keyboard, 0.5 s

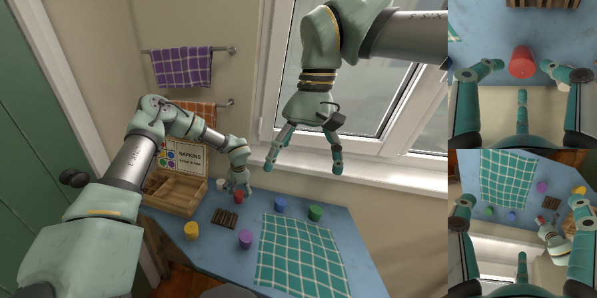R 169 183 301, 0 100 0, -83 0 56, 142, tips 0 -82 147, 71 41 147, -71 41 147. L 67 483 510, 7 98 20, -98 11 -18, 63, tips 0 39 147, 34 -20 147, -34 -20 147. Base. Head 34 28. Camera 551, 0 47 88, 100 0 0

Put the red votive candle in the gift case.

L> d2 f24 e4 x3 thumb 0 -1 0 index -1 1 0 middle 1 1 0
